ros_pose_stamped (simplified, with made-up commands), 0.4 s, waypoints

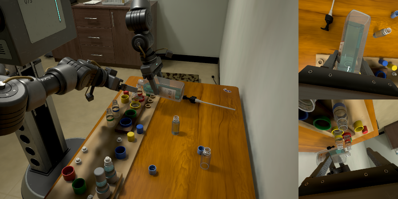R 446 -7 141, 33 75 -57, -91 41 0, 110. L 577 61 110, 33 -3 -94, -10 -99 0, 59. Base. Camera 794 -728 590, -26 79 -55, 95 31 -2
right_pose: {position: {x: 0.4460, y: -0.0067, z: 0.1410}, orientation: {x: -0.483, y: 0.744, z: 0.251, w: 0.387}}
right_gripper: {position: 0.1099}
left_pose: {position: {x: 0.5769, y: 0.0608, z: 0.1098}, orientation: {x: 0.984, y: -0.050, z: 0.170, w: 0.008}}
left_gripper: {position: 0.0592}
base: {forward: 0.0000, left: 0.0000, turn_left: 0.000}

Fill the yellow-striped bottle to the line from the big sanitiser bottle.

right_pose: {position: {x: 0.4452, y: -0.0068, z: 0.1411}, orientation: {x: -0.483, y: 0.744, z: 0.251, w: 0.387}}
left_pose: {position: {x: 0.5760, y: 0.0608, z: 0.1106}, orientation: {x: 0.984, y: -0.050, z: 0.171, w: 0.008}}
left_gripper: {position: 0.0530}
